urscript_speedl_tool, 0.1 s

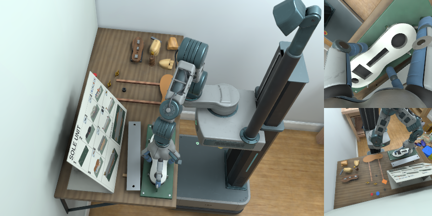R 80 1311 668, 0 100 1, -100 0 7, 70, tips 0 -45 157, 113 0 148, 0 44 157, -121 0 141. Base. Camera 1357, 5 81 58, 100 -7 0

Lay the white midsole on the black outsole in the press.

speedl(in_tool([0.000, 0.000, 0.000, 0.00, 0.00, 0.00]), a=5)
rq_move(142)
set_thumb([0.000, 0.000, 0.000])
set_index([0.019, 0.000, -0.017])
set_middle([0.000, 0.000, 0.000])
set_ring([0.000, 0.000, 0.000])
set_base([0.000, 0.000, 0.00])
